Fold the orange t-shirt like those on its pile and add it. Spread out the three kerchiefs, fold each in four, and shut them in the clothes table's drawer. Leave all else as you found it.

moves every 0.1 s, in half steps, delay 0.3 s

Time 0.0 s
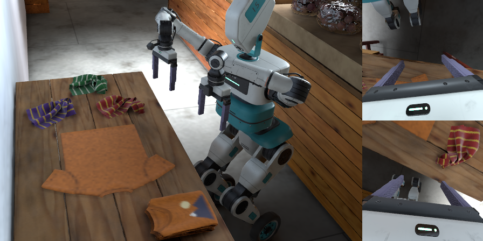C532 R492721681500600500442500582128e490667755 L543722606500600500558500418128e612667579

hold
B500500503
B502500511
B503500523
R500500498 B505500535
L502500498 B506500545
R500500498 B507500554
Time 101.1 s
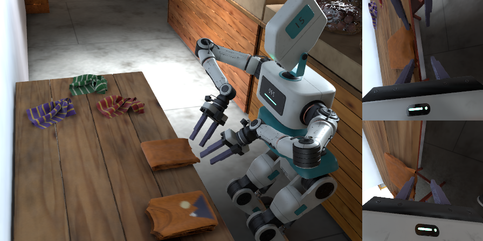C532 R528765627446566447566572522056e539698729 L538765598425565512566572522056e612699523

R489498487497498508500e508582521 L488500497499500508500e519574488
R488498499498500504500e517602533 L494500494e525570492
R489500507e514560523 Le516536497
Re507520508 L500500498
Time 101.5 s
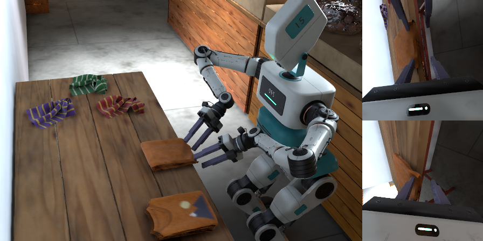C532 R523766623440556443557580519056e538710730 L532766597418556509557580519056e612711522

hold
hold
R498498500500500500509 L498496500500500500509
R498496500500500500518 L496494500500500500518
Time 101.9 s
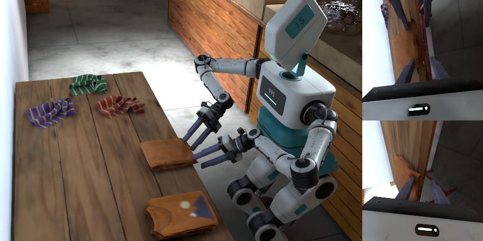C532 R522766624439555444556581519056e540718733 L532766596418556509557580519056e615715521

R496494500 L494492498
R496494498500500498512 L494494498500500500517
R494496498 L492496497
R492498499 L490498497
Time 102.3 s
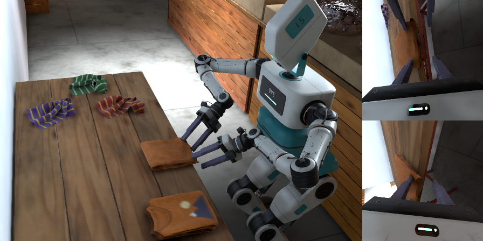C532 R521766624439555444556581519074e540717733 L531765596418556509557580519074e614714521

R488498497 L486500497
R483500493 L482500495
R477502492 L475500492
R473502492 L473500490
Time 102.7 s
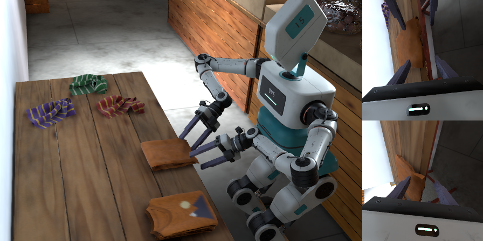C532 R519765624439556444557580519082e540716734 L529765595418556509557580519083e614714521

R477502492 L477502492
R483500493502500500495 L484500495500500500495
R490494497 L492496499
R498490500500500500489 L498490500500500500489
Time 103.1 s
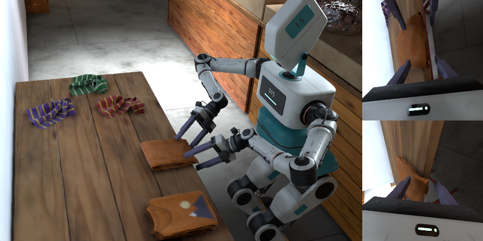C532 R515765622439556444557580519082e540716733 L524765594418556509557580519083e613714522

R500484502 L502484500
R502480502500500500486 L502480500500498500488
R502480500 L502480500
R500482500500500500488e498480500 L500482502500500500487
